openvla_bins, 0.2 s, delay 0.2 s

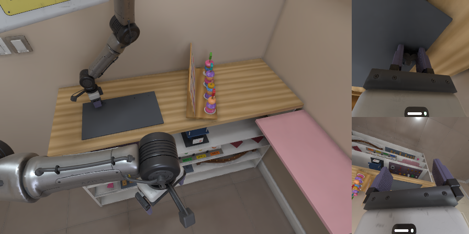R -34 188 503, -1 65 76, -72 52 -45, 94. L -448 -80 1135, -2 65 76, -48 -67 56, 31. Base. Camera 1679, 1 -65 -76

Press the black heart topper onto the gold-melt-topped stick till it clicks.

128 128 128 128 128 128 255 144 113 108 117 118 146 73 128 128 128
